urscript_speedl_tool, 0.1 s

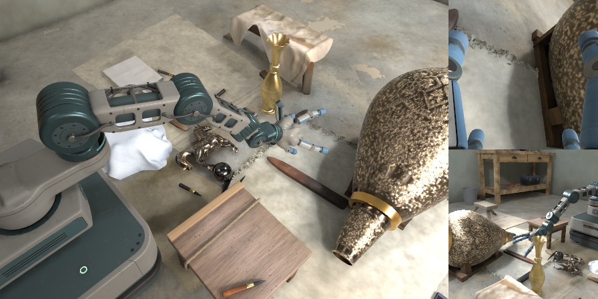R 293 850 777, 78 45 42, 47 0 -88, 160, tips 0 -93 158, 93 0 158, 0 94 158, -94 0 158. Camera 1008, 0 77 64, 100 0 0

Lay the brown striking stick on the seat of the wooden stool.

speedl(in_tool([-0.108, -0.003, 0.055, 0.00, 0.00, 0.00]), a=5)
rq_move(0)
set_thumb([0.000, 0.000, 0.000])
set_index([0.000, 0.000, 0.000])
set_middle([0.000, 0.000, 0.000])
set_ring([0.000, 0.000, 0.000])
